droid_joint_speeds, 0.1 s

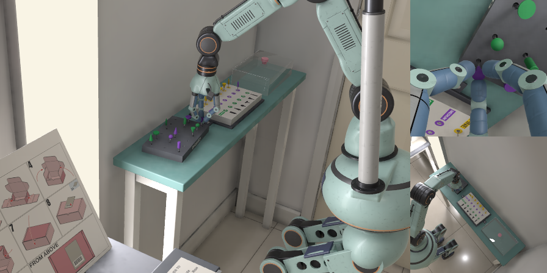R joints -20 18 104 -5 47 15, 429 157 56, 0 0 -100, 99 15 0, 11, tips 0 -13 147, 11 7 147, -13 7 147. Torso joints 157. Base. Camera -288 1576 872, 39 -78 -49, -87 -48 9

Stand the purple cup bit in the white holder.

[0.00, 0.00, 0.00, 0.00, 0.00, 0.00, 1.00, 0.000, 0.016, -0.004, -0.017, -0.010, -0.009, 0.019, -0.011, -0.005, 0.000, 0.000, 0.000, 0.00]
